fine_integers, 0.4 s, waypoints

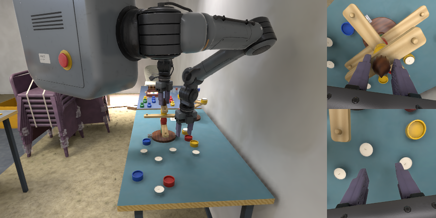R 407 -148 924, 9 11 -99, 77 -64 0, 50. L 520 37 1021, 0 0 -100, 98 -21 0, 39. Base. Camera -364 -499 1336, 81 49 -33, 52 -85 1
40662,-14791,92384,-27803,-13109,-1961,4990,52040,3712,102089,-24392,-19742,-20,3868,0,0,0

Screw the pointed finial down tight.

40679,-14771,92400,-27803,-13110,-1962,4990,52036,3737,102093,-13606,-28316,-38,3868,7,-8,-2
